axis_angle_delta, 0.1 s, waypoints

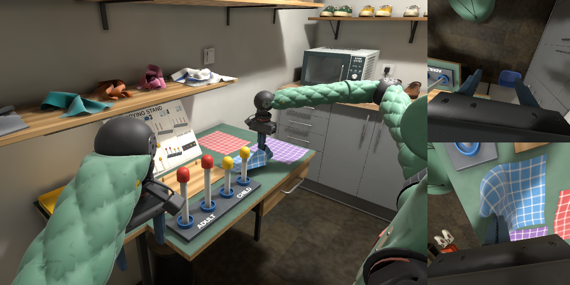R 706 -363 116, 0 0 -100, 100 0 0, 2. L 461 418 263, 0 0 -100, 0 100 0, 71. Base. Camera 115 603 645, 61 -67 -42, -74 -67 0

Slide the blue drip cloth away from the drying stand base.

right position: 3.8 0.1 -0.1; rotation: -0.72 -0.68 -0.17 0.5; gripper: 0.0
left position: 0.0 0.0 0.0; rotation: -0.83 -0.53 -0.18 0.3
base: 0.0 0.0 0.0
